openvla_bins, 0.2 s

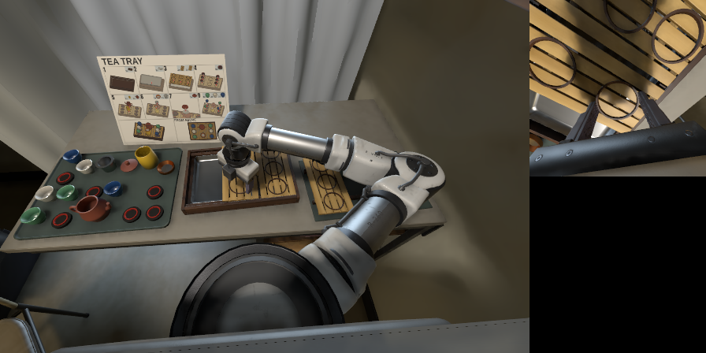R -78 19 658, -6 55 84, 78 55 -30, 67. Base. Camera 605, 0 -58 -82

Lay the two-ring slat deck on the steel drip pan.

128 129 129 126 128 128 134 128 128 128
